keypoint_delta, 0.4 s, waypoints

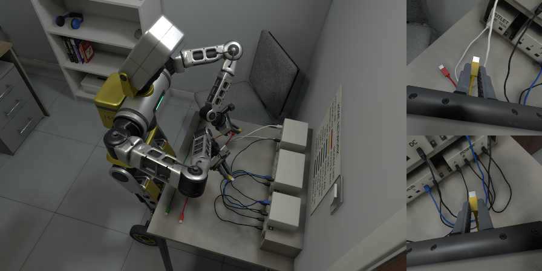R 117 1129 664, 50 76 -40, -62 0 -78, 14. L 178 1163 934, 69 71 14, 20 0 -98, 14. Base. Camera 1285, 1 79 61, 100 -1 0

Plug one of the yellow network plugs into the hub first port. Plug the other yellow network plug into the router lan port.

R603492538510501541539501556 L572537472490501449511501422 B500500500
